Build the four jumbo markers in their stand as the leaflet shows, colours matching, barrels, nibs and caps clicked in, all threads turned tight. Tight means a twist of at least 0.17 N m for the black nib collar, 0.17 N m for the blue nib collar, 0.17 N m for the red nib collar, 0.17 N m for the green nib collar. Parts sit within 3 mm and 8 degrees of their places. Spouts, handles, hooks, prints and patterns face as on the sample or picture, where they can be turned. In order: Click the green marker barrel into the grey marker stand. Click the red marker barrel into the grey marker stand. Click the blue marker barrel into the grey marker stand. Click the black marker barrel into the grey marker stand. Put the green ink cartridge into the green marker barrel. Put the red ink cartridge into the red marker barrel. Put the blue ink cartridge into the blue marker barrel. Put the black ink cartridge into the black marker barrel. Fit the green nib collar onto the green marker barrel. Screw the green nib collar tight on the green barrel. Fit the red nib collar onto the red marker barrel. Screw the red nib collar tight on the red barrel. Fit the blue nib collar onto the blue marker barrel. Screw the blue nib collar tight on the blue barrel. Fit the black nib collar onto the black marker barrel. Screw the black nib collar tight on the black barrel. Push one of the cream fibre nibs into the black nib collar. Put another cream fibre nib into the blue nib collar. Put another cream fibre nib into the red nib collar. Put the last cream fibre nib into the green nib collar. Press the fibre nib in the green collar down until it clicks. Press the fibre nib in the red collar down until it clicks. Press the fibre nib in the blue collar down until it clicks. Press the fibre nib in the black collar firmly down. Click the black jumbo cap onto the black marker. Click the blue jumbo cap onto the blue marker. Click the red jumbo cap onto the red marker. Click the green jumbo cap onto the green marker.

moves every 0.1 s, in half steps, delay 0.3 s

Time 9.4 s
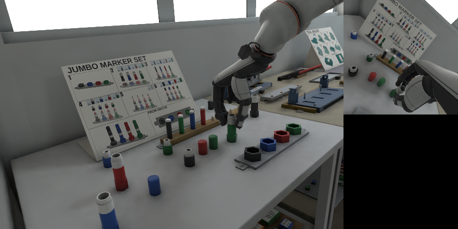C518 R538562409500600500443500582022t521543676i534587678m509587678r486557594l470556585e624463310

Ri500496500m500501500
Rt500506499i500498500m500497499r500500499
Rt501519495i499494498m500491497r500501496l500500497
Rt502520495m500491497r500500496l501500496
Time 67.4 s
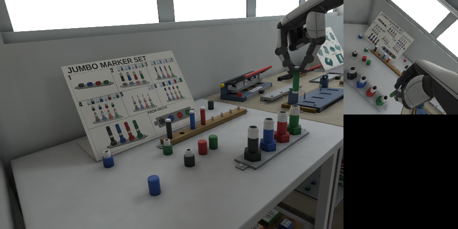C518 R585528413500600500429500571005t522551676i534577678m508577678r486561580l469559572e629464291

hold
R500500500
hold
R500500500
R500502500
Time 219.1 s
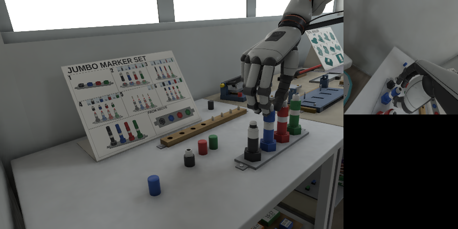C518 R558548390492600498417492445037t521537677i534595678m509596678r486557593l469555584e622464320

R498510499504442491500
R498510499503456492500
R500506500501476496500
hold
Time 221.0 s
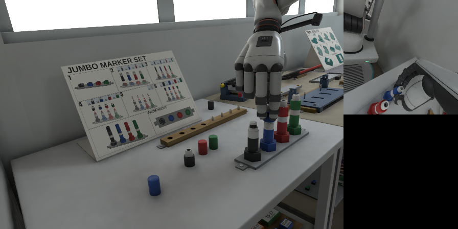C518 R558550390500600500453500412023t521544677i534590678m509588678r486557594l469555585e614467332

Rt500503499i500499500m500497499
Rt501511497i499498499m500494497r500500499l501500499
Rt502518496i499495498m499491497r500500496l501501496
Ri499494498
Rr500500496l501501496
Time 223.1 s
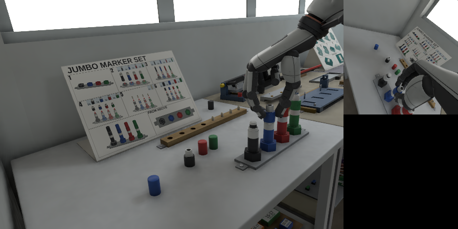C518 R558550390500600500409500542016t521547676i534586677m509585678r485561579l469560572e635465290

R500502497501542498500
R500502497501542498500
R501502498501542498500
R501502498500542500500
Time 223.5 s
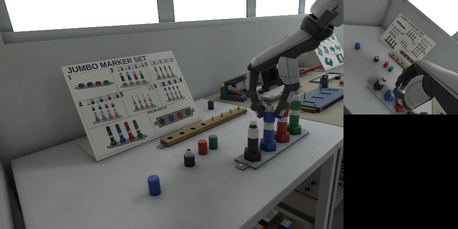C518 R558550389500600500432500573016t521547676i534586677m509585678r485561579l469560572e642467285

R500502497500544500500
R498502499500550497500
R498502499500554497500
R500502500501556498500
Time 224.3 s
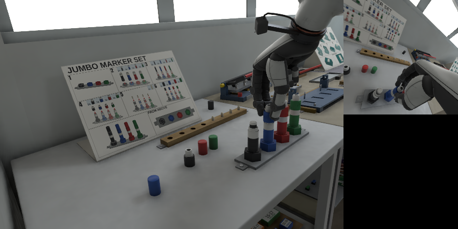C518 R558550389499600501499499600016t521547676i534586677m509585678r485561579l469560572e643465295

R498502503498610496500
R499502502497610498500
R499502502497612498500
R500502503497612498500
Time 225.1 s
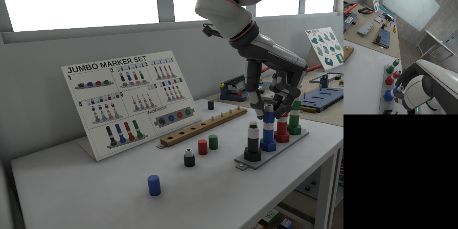C518 R557550390500600501599500511017t521547676i534586677m509585679r485561579l469560572e607466321

R503502502499608502500
R504502501499600502500
R506500502499592502500
R506500499499582502500
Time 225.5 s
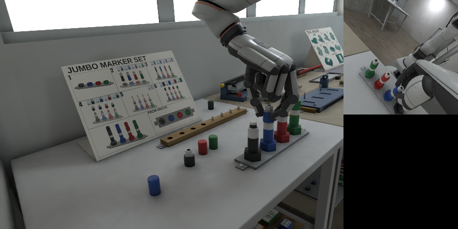C518 R557551390501600501573500432016t521547677i534586677m509585679r485561579l469560572e600471335

R506502499500570503500
R504500501500548503500
R503500500500520503500
R503500500500504503500
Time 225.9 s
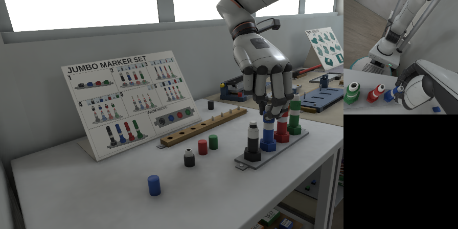C518 R557551390501600500511500401016t521547677i534586677m509584678r485561579l469560572e605471339

hold
Rt503520494
Rt501510498i499496499m500495498
Rt500499500i500501500m500500501
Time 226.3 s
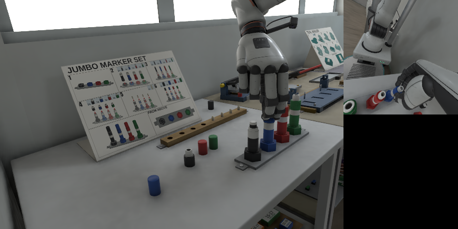C518 R558551390500600500490500401016t521547677i534586677m509585679r485561579l469560572e608470337

Rm500501500
Rt500499500i500501500m500501500
Rt500498500i500502500m500502499
Rt500497500i500503500m500503500
Rt500496499i500505500m500507499r500499502l500499502
Rr500497509l501497508
Rt500499500i499501501m500502500r501498506l500498505
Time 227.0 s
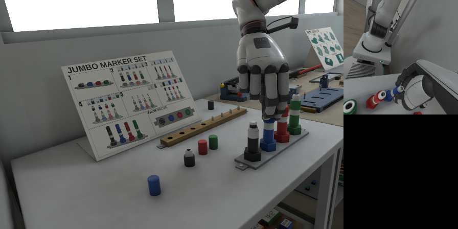C518 R558551390500600500490500401024t521543677i534589678m509588679r485561579l469560572e609470337

Ri499499500r501496506l501498507
R501498498500490500500r500497505l501499506
R501496498500474500500
R501494498500452500500r500500503
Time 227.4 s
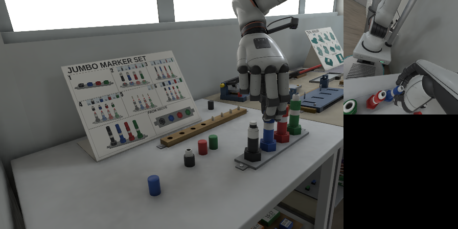C518 R558551390500600500490500401030t521541676i534592678m509593678r486558586l469557578e609470337

R500492497500430500500r500501502l501500501
R500492497501416498500r500501502
R498494499501408498500r500501502
R498500499500404497500
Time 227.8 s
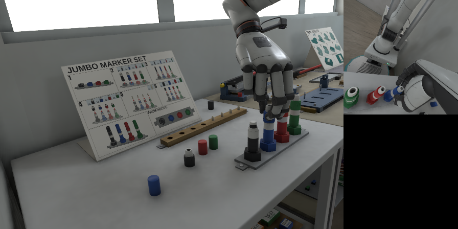C518 R558550390499600500525501403029t521541677i533591678m509592678r486556592l470556584e605471338

R500500497500398497500
R501500496500394497500
R501498496501392498500
R502498497501392498500
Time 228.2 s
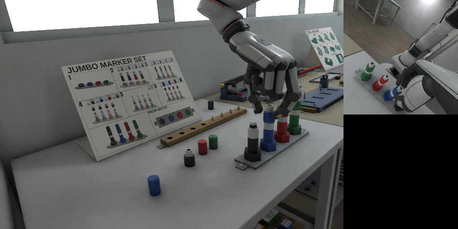C518 R557549390499600500583501445029t521541677i533591678m509592678r486557594l470556584e601470333

R502496497503394500500
R502496497503394500500
R502496497503392500500
R502498497502392501500
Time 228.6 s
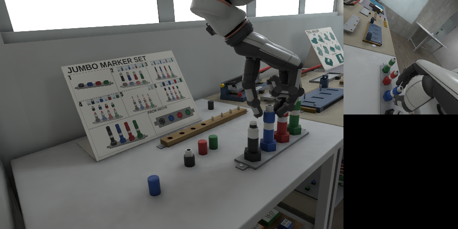C518 R557549390500600499597500524029t521541677i533591678m509592678r486557594l470556584e609465320

R504498495500392503500
R505498496500396503500
R504496498503408502500
R503496500502418504500
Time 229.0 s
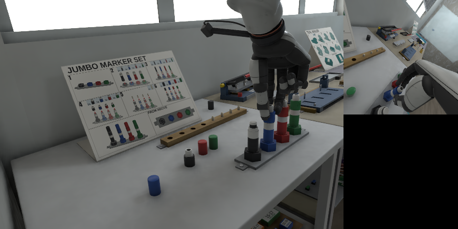C518 R557549389501600499557500582029t521541677i533591678m509592678r486557594l470556584e625463309

R503498500502426504500
R503498500502438504500
R503498500502450504500
R502498501500456503500
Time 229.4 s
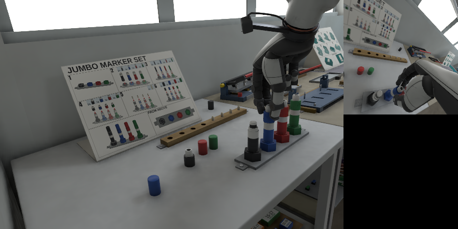C518 R558549389502600499492501600029t521541677i533591678m509592678r486557594l470556584e642465295

R502498501500456503500
R503498500500456503500
R504498501500458503500
R503498502500458503500
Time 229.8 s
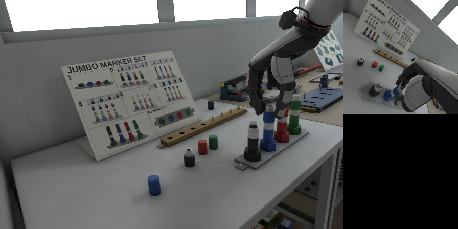C518 R558549389502600500451501587029t521541677i533591678m509592678r486557594l470556584e645467286

R500498503499458502500
R500500503498458503500
R502500501498456503500
R502500501499454502500
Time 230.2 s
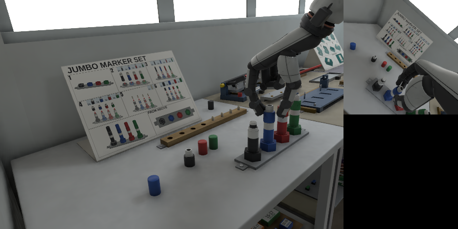C518 R558549389502600501425501566029t521541677i533591678m509592678r486557594l470556584e640467285

R500502503499448502500
R500502503499446502500
R500502503499446502500
R502504501497444500500
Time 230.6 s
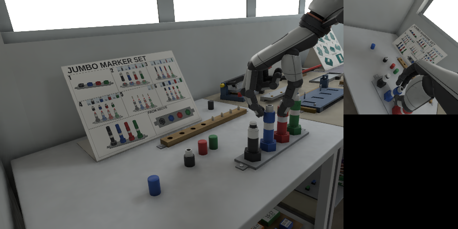C518 R558549389501600501408501540029t521541677i533591678m509592678r486557594l470556584e636465289

R502506501497448500500
R502504501497468500500
R502500501
hold
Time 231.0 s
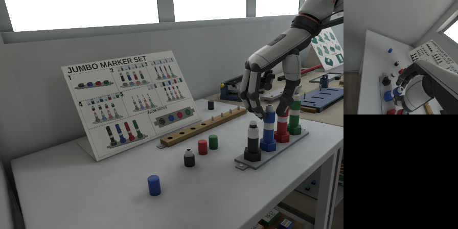C518 R558550390500600502400500498029t521541677i533591678m509592678r486557594l470556584e629463300

hold
hold
hold
hold
hold
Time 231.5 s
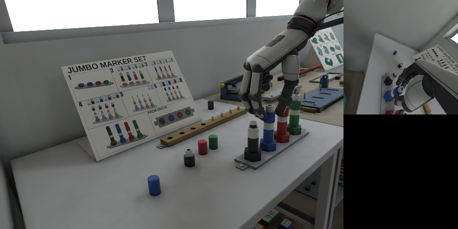C518 R558551390500600500401500489029t521541677i533591678m509592678r486557594l470556584e627463305

Rt500504500i500498501m500496500
Rt500505500i500496501m500494500
Rt500505500i500495500m500494500
Rt500502500i500493500m500494500
Rt500500499i500493499m500499499
R503502500t501506499i500497499m499496498r500500499
Rt501515496i499496498m499493497r500501497l500500497
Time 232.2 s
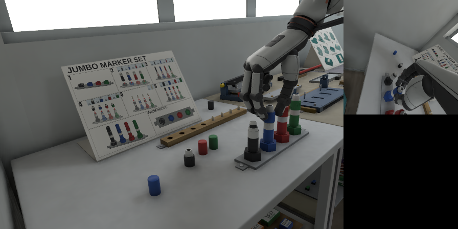C518 R558550390500600500401500489021t521545677i534587679m509587679r486557594l470556584e627463305

Rt502521494i498493497m499490496r500500496l501500496
R500500500500504500500t502521494i498491497m500490496r500500496
R500500500500518500500t501514496i499494498m500493497r500500496l501501496
R501500498500532500500r500500496
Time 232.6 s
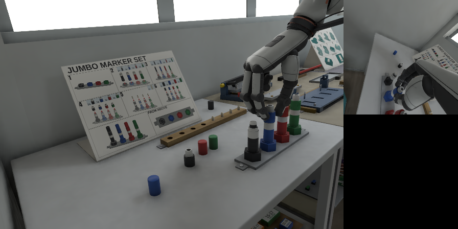C518 R558551390500600500401500489019t521545677i534585678m509586678r486557593l470556583e627463305

R501500498502546501500t502515496i499493498m500492497r500501496l500501497
R501500498502554501500t502517495i498492497m500491496r499501496l500501497
R502500497500556500500t503519494m499490496r499501496l500501497
R502500497501556498500t503520494i498491497r500501496l500501497
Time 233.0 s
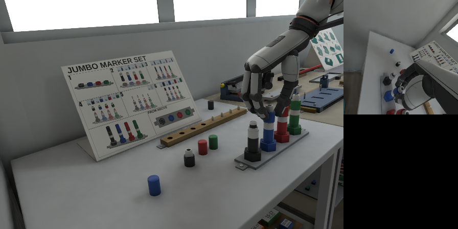C518 R558551390500600500400500507018t521546676i534585678m509586678r486557587l470557578e630463298

R501502498503548500500r500501497l500501497
R501502498503544500500r500502498l500501498
R501502498501542498500
R501502498501542498500r499502499
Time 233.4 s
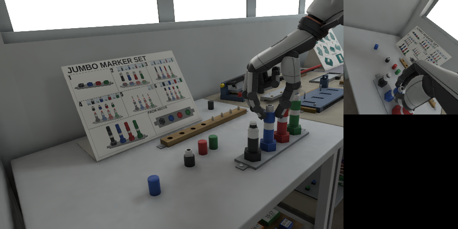C518 R558551390500600500412501547017t521547676i534585678m508586678r486558582l469558574e636466288

R501502498501542498500
R501502498501542498500
R501502498500542500500
R501502498500542500500
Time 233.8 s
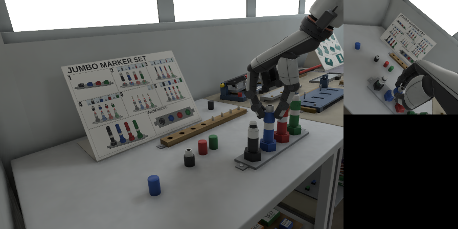C518 R558551389500600500429500570017t521547676i534585678m508586678r486560580l469559572e641467286

R501502498501542498500
R500502497501544498500
R498502499500552497500
R500502500500560497500
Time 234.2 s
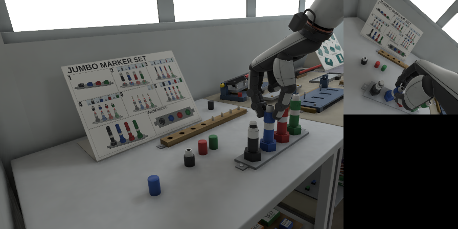C518 R558551389499600500458500591017t521547676i534585678m508586678r486560580l469559572e646467287

R499502502500564497500
R499502502500576497500
R499502502500592497500
R499502502500602497500
